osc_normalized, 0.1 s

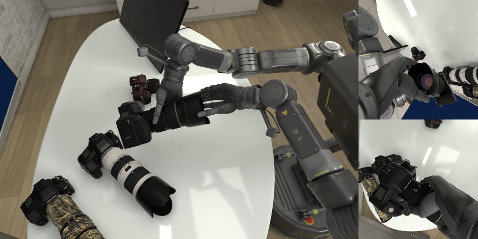R 754 -13 982, 38 80 -47, 3 -52 -86, 68, tips 20 13 125, 20 97 124, 2 94 125, -13 89 122, -28 102 103. L 617 -14 1009, 97 -4 -22, 16 81 56, 96, tips 14 8 124, 23 -108 123, 4 -103 126, -13 -98 122, -28 -98 105. Camera 721 435 1564, -5 -60 -79, -99 14 -5

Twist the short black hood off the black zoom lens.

[0.002, 0.000, 0.000, 0.014, 0.002, -0.001, -0.11, 0.000, 0.000, 0.000, 0.000, 0.000, 0.000, 0.000, 0.000, 0.000, 0.000, 0.000, 0.000, 0.000, 0.000, 0.000, 0.002, 0.001, 0.000, -0.247, 0.011, 0.057, -0.74, 0.000, 0.000, 0.000, 0.000, 0.000, 0.000, 0.000, 0.000, 0.000, 0.000, 0.000, 0.000, 0.000, 0.000, 0.000]
